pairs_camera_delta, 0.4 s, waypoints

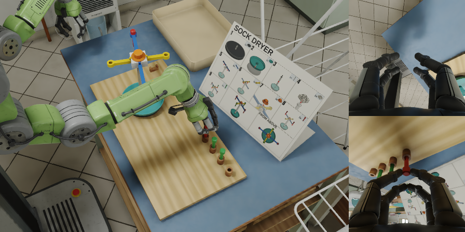R 121 33 1232, 47 54 69, 3 -80 60, 13, tips 18 -15 146, 18 14 146, -18 6 143, -18 -6 143. L -391 -331 1444, 0 61 80, 99 10 -7, 31, tips 19 24 147, 18 -24 147, -18 -24 147, -18 24 147. Base. Camera 1108, 0 -60 -80

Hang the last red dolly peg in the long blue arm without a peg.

R: position x=-69 y=-92 z=-99 rotation rx=-0.1 ry=+0.1 rz=+0.2 grip=-13 thumb thumb_x=+0 thumb_y=+9 thumb_z=-3 index index_x=+0 index_y=-13 index_z=-5 middle middle_x=+0 middle_y=-4 middle_z=-2 ring ring_x=+0 ring_y=+4 ring_z=-2 | L: position x=+0 y=+0 z=+0 grip=-1 thumb thumb_x=+0 thumb_y=-1 thumb_z=+0 index index_x=+0 index_y=+0 index_z=+0 middle middle_x=+0 middle_y=+0 middle_z=+1 ring ring_x=+0 ring_y=+0 ring_z=+1
